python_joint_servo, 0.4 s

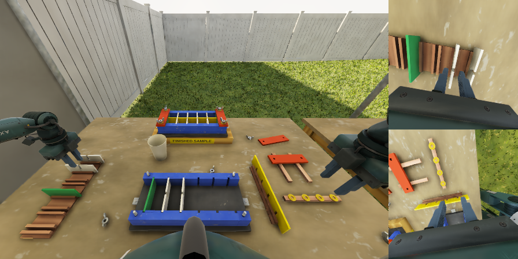R joints 133 93 -119 131 -83 101 -50, 298 -366 217, 1 0 -100, -100 0 -1, 36. L joints 97 68 -115 74 -82 74 92, 469 507 84, -1 0 -100, 100 -5 -1, 25. Torso joints 456. Base. Head 0 38. Camera 116 0 534, 79 0 -62, 0 -100 0
right.servo_j([2.324, 1.622, -2.083, 2.294, -1.441, 1.763, -0.871])
right.gripper.move(0.036)
left.servo_j([1.702, 1.188, -2.013, 1.298, -1.434, 1.285, 1.598])
left.gripper.move(0.025)
torso.move(0.456)
base.move(0.000, 0.000, 0.000)
head.move(0.000, 0.663)

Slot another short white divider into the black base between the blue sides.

left.servo_j([1.663, 1.172, -2.017, 1.302, -1.434, 1.241, 1.657])
